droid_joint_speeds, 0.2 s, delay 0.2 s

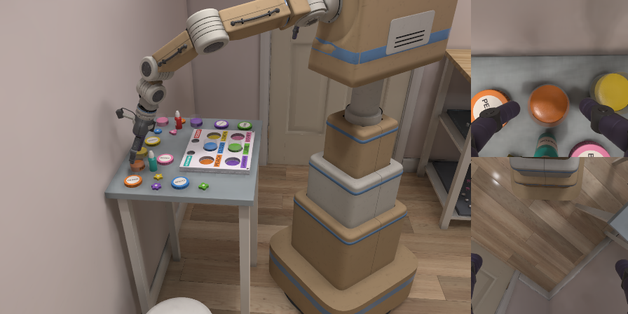R joints 118 -14 -89 90 -84 26 105, 283 28 1096, 0 0 -100, 0 100 0, 126, tips 0 -74 146, 0 74 147. L joints 50 86 -91 64 -34 2 -141, 252 756 838, 20 27 -94, 80 -60 0, 57, tips 0 37 146, 0 -37 146. Torso joints 563. Base. Camera -893 1078 1559, 72 -44 -54, -53 -85 -2

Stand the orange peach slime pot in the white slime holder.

[0.00, 0.00, 0.00, 0.00, 0.00, 0.00, 0.00, 0.00, 0.000, 0.000, 0.000, 0.000, 0.000, 0.000, -0.17, -0.18, -0.07, -0.22, 0.22, 0.08, 0.07, 0.54, 0.000, 0.000, 0.000, 0.000, 0.000, 0.000, 0.000, 0.000, 0.000, 0.00]
